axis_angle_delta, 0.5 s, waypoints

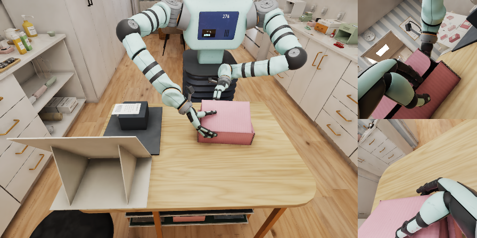R 532 -62 86, -9 96 -25, 82 -7 -57, 79, tips 13 -7 104, 18 86 105, 3 85 105. L 387 -30 71, 56 -22 -80, -75 29 -60, 27, tips 13 -20 104, 18 -59 105, 4 -60 106. Base. Camera 1079 -215 565, -77 2 -64, 3 100 0

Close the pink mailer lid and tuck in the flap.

right position: -0.3 0.3 -0.3; rotation: -0.02 -1.00 -0.05 4.1; gripper: 7.7; thumb: 0.0 0.0 0.0; index: 0.0 0.0 0.0; middle: 0.0 -0.5 0.0
left position: 2.6 -0.2 -0.2; rotation: -0.38 -0.92 0.01 6.6; gripper: 2.9; thumb: 0.0 0.0 0.0; index: 0.0 0.0 0.0; middle: 0.0 -0.3 0.1
base: 0.0 0.0 0.0
